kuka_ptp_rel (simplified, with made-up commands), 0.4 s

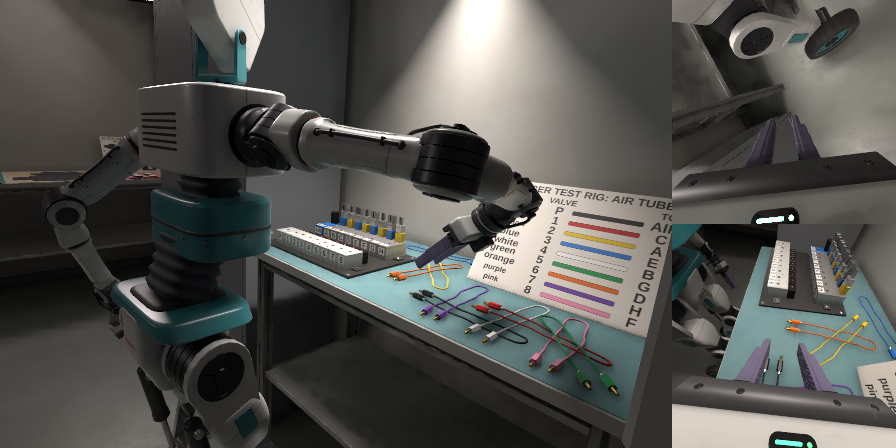R joints 46 85 -58 92 135 -72 89, 404 -349 940, 9 73 -68, 99 -11 1, 50. L joints -51 17 11 73 113 -27 -31, 63 372 513, 49 -19 -85, -77 36 -52, 30. Torso joints 377. Base. Camera -382 -810 1207, 70 68 -21, 71 -71 5

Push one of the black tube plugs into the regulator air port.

R: PTP_REL {A1 -0.89, A2 -0.87, A3 -0.65, A4 -1.33, A5 -0.32, A6 0.44, A7 -0.96}
L: PTP_REL {A1 -0.03, A2 0.01, A3 -0.03, A4 0.07, A5 -0.03, A6 0.07, A7 0.06}
